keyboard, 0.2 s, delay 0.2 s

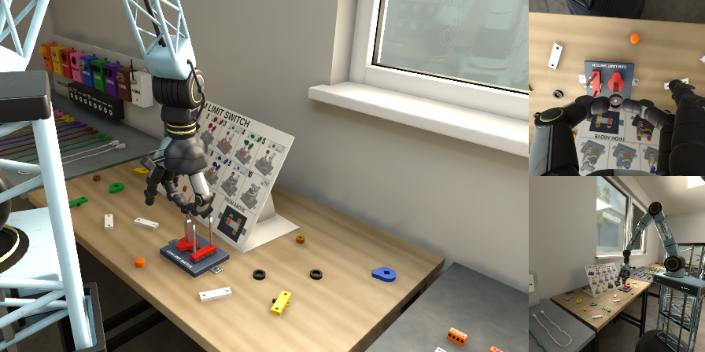R -162 513 904, 0 100 0, -73 0 68, 18, tips 0 -23 158, 30 95 176, 0 18 160, -30 94 176. Camera 636, 1 43 90, 100 -3 0

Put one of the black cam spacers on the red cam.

> f11 x15
